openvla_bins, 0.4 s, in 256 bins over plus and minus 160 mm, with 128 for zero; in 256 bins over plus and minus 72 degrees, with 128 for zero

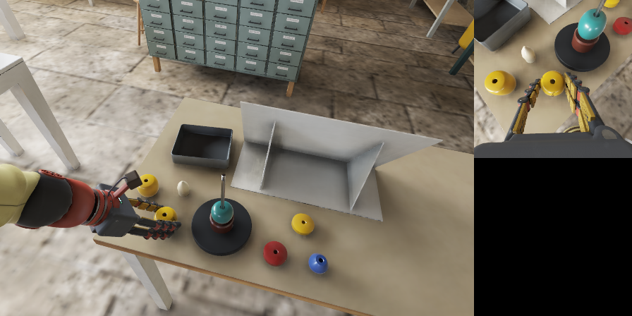R -177 145 620, 41 31 86, 60 62 -51, 54. Camera 604, 6 -66 -74

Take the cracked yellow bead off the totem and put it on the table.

127 130 129 128 128 128 133
